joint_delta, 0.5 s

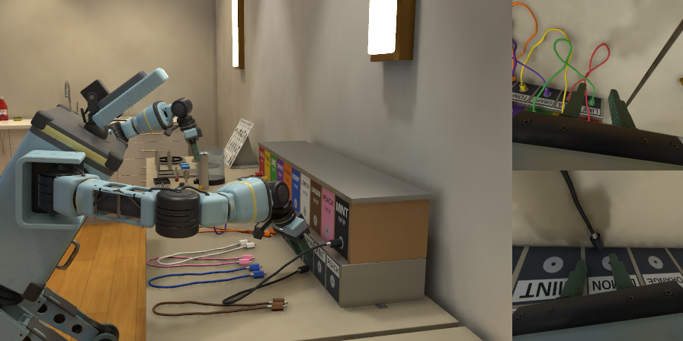R joints 119 40 -88 80 -104 60 -158, 705 -230 65, 47 18 -86, -36 93 1, 38. L joints 150 82 -94 105 94 -97 24, 477 484 229, 26 0 -96, -1 100 -1, 38. Torso joints 306. Base. Camera 309 -1543 557, 19 96 -19, 98 -20 -1

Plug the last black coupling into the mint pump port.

R486492493499475487534500 B500500500
